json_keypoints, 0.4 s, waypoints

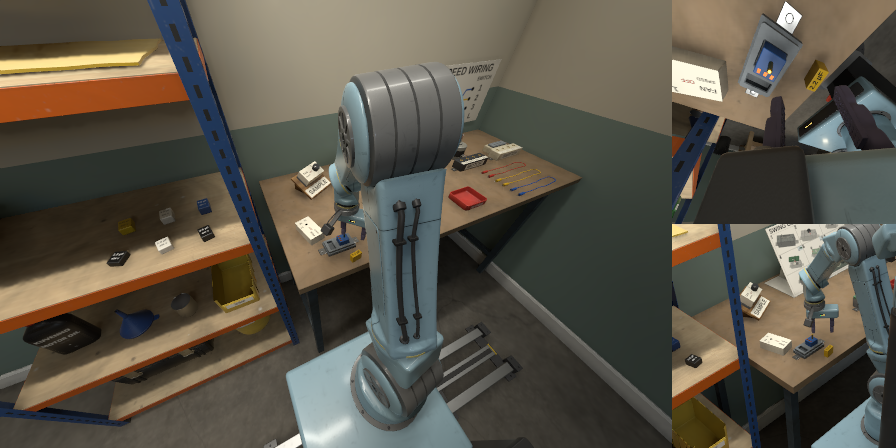R 424 -68 95, 0 0 -100, -72 -69 0, 50. Camera 14 151 595, 64 -29 -71, -42 -91 0
{"arm": {"points": [424.3, -68.6, 215.1, 449.0, -44.0, 95.1, 398.6, -92.3, 95.1]}}

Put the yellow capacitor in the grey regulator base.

{"arm": {"points": [400.7, -66.7, 217.3, 412.9, -34.0, 97.3, 387.8, -99.1, 97.3]}}
